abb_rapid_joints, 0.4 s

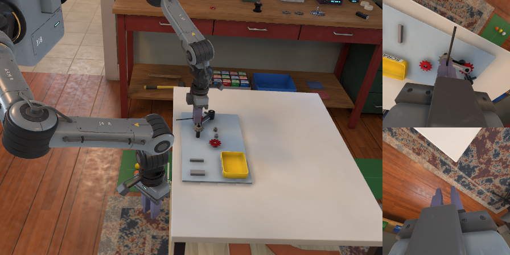R joints 71 53 -90 89 -74 -11 71, 480 -339 114, 0 0 -100, 81 -59 0, 22. L joints 88 17 -123 70 -57 9 -13, 560 163 101, 0 0 -100, -36 93 0, 3. Torso joints 524. Base. Camera 623 -1109 984, -5 81 -59, 99 12 7
T_ROB_R: MoveAbsJ [70.6,52.6,-90.4,89.3,-73.8,-11.4,71.0], vmax, fine, tool0;
T_ROB_R: g_MoveTo 22.4;
T_ROB_L: MoveAbsJ [88.3,17.3,-123.4,70.1,-57.4,9.3,-13.0], vmax, fine, tool0;
T_ROB_L: g_MoveTo 3.3;
Set_torso [524.2];
Set_base [0.0,0.0,0.0];

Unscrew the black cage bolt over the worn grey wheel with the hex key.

T_ROB_R: MoveAbsJ [70.5,52.5,-90.4,89.1,-73.6,-11.4,70.9], vmax, fine, tool0;
T_ROB_L: MoveAbsJ [92.0,16.0,-131.7,71.9,-50.9,13.5,-62.7], vmax, fine, tool0;
T_ROB_L: g_MoveTo 0.0;
Set_torso [525.6];
Set_base [0.0,0.1,0.0];
